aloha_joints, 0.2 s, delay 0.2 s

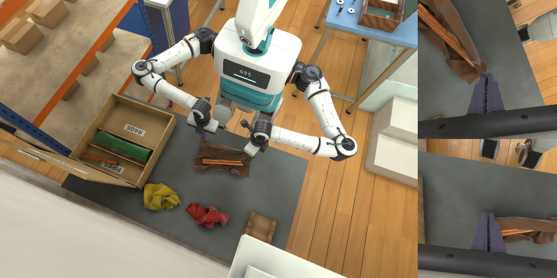R joints 92 31 -90 115 -89 89 -100, 379 -85 903, 1 1 -100, -7 100 0, 2. L joints 82 45 -79 124 -92 97 -25, 361 157 904, 1 0 -100, -97 24 -1, 4. Torso joints 327. Base. Camera 798 171 1983, -36 -20 -91, -44 90 -2
[1.440, 0.781, -1.385, 2.169, -1.604, 1.696, -0.434, 0.03, 1.610, 0.539, -1.579, 2.011, -1.548, 1.561, -1.742, 0.01, 0.327, 0.000, 0.000, 0.000]

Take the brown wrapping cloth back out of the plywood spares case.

[1.425, 0.786, -1.395, 2.186, -1.613, 1.688, -0.466, 0.04, 1.596, 0.545, -1.585, 2.025, -1.551, 1.553, -1.734, 0.01, 0.327, 0.000, 0.000, 0.000]
